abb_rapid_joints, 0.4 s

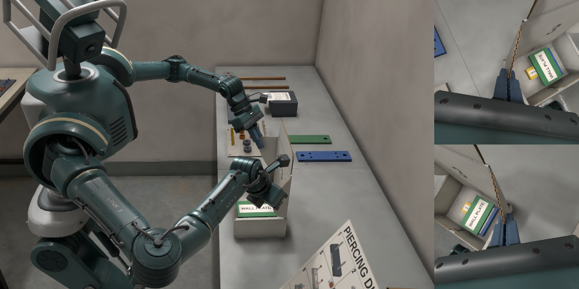R joints 70 50 -75 107 68 -59 18, 533 -143 162, 45 38 -81, 63 -77 -1, 2. L joints 66 49 -69 107 66 -62 17, 536 143 163, 46 -37 -81, -63 -78 0, 2. Torso joints 390. Base. Camera 335 -964 889, 4 84 -55, 100 -5 0
T_ROB_R: MoveAbsJ [70.0,50.1,-74.6,107.1,67.8,-59.1,18.2], vmax, fine, tool0;
T_ROB_R: g_MoveTo 2.1;
T_ROB_L: MoveAbsJ [65.9,49.1,-69.2,107.0,65.7,-61.9,17.1], vmax, fine, tool0;
T_ROB_L: g_MoveTo 2.1;
Set_torso [389.9];
Set_base [0.0,0.0,0.0];

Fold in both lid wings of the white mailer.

T_ROB_R: MoveAbsJ [70.0,40.3,-77.2,114.1,44.4,-77.7,63.1], vmax, fine, tool0;
T_ROB_R: g_MoveTo 0.0;
T_ROB_L: MoveAbsJ [64.7,39.1,-71.3,114.0,41.4,-80.7,60.1], vmax, fine, tool0;
T_ROB_L: g_MoveTo 0.3;
Set_torso [390.9];
Set_base [0.1,0.0,0.0];
